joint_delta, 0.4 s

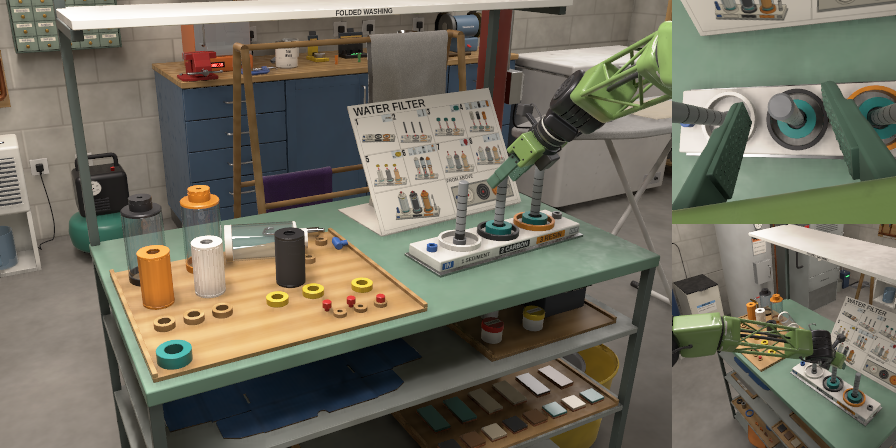R joints 16 52 62 38 39 -60, 1177 -223 150, 60 22 -77, 35 -94 0, 62. Torso joints 546. Base. Camera 63 578 592, 86 -33 -38, -36 -93 0

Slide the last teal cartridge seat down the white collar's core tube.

R483466491487553500510 B500500500
